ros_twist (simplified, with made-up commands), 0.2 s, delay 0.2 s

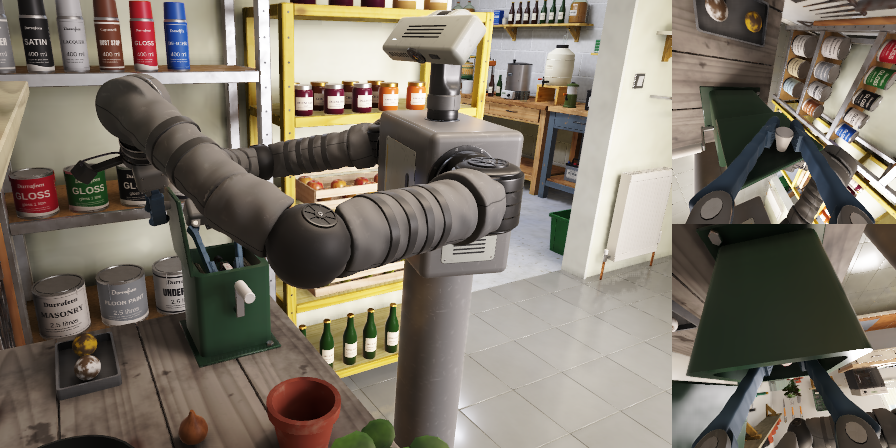R 454 44 1022, -18 67 -72, -96 -26 0, 28. L 569 53 1157, 1 -59 -81, 26 -78 57, 15. Camera 450 990 1452, -20 -92 -33, -98 21 2

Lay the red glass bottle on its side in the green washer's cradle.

right_twist: {linear: {x: -0.002, y: 0.000, z: -0.004}, angular: {x: 0.02, y: 0.03, z: -0.03}}
right_gripper: {position: 0.019}
left_twist: {linear: {x: 0.000, y: 0.000, z: 0.000}, angular: {x: 0.00, y: 0.00, z: 0.00}}
left_gripper: {position: 0.000}
